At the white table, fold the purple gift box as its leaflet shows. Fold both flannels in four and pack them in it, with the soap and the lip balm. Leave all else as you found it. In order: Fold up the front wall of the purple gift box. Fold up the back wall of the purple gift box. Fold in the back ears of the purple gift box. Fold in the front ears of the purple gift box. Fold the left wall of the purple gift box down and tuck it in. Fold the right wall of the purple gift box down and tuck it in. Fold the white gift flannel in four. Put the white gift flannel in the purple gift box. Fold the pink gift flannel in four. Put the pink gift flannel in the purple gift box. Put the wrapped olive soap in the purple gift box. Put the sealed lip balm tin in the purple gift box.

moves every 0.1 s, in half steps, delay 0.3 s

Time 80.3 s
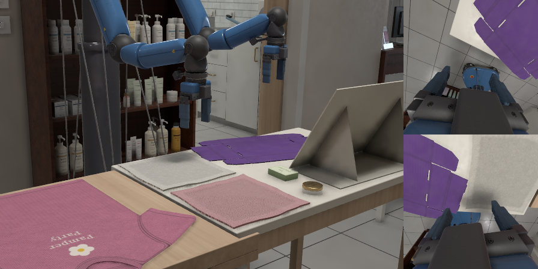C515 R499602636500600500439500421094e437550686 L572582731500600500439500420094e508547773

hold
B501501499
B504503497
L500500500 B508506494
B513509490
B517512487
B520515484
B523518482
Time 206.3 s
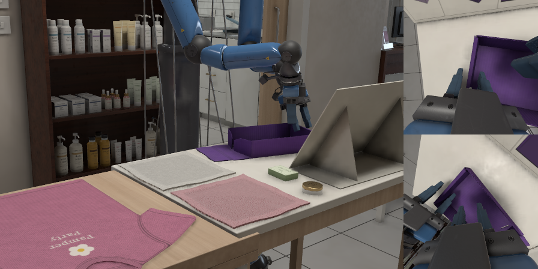C515 R577603663513597522482524405030e499550688 L593615682530591470409517462037e551559776

R405502481498534510500 L486492498512498512500
R409502481496534511507 L480500492512498512505
R417502484496532511500 L473504486512498512500
R426502484497530508500 L466504481513498514500
R433504485496530506500 L464504480513500514500
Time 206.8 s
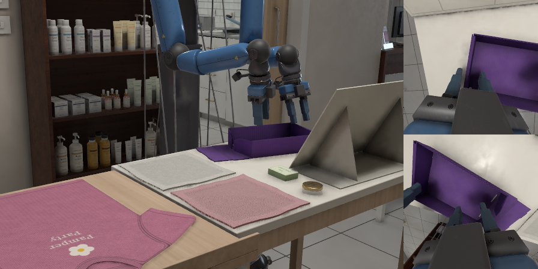C515 R551603657511598515450518415043e481557695 L590609682521596479408511462040e553559770

R436508486496530506505 L464504480510500513505
R439514487497532504500 L469506482510498511500
R440518486496532502500 L474508483509498509500
R446522488495530504500 L481512487508500507500
R453526489495528504505 L486520493507500506500
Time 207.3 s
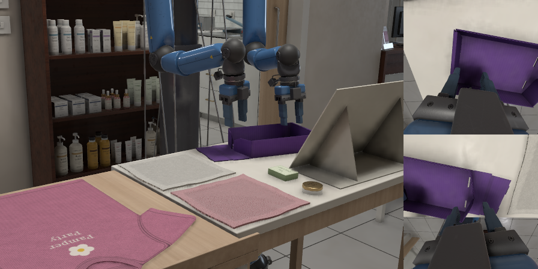C515 R530604652507599509426511434055e469559702 L581610677509599490408505462050e556559760

R462526489496522502500 L488530494504500505500
R472526491498514501500 L490538494504500505500
R480528494499510503500 L491542495504500503500
R487530495 L493542494503500501500
R492530497500504500500 L496536495501500502500
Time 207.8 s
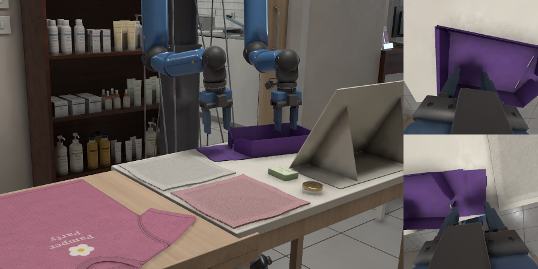C515 R516611648507600503411508456060e463559709 L576615674503600497408501461050e557558753

R493530499 L497530499501500502500
R495524498500502500500 L498522501
R497518499 L500516500
R497510499 L500512500
L500512500
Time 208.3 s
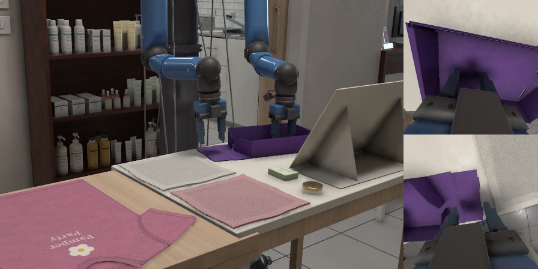C515 R512619647507600503408507461060e462559710 L574626673500600500408500461050e558558750

R500500500 L500510500
L500512500
hold
hold
hold
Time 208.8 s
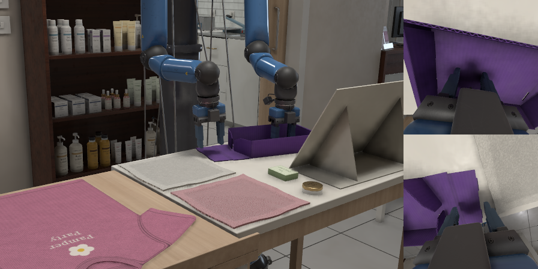C515 R512621647507600503408507462060e462559710 L574628673500600500408500461050e558558750

R501500497505500491488 L500506500500502500500
R501502497507500481476 L500496500500504500500
R498502496509500476500 L500486500500506500500
R498502496511500472466 L500474500500508500503
R497504499512500470500 L496468500500512500503
R497506499511500472483 L492464497499518503504
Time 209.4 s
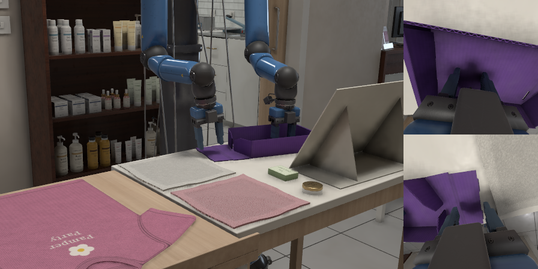C515 R512622647516599506409517462051e462559711 L574628673500600500407500463050e558558750

R497506499510500475500 L487462495498526505500
R498506496509500478488 L481462493496530506500
R499508498506500484500 L478466491496532506500
R499510498504498489500 L475472490496534506504
R498514501502498495500 L472478489495532504500
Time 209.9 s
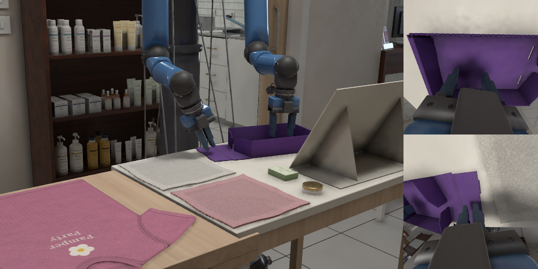C515 R511623646540590517417544465006e463559711 L572618672497600499402497480054e558558751

R498516501 L470482488494530505500
R500516500 L464486486494532505500
R500512500 L461486483493532503505
R500508500 L455486479493532503500
L452488479494532505500
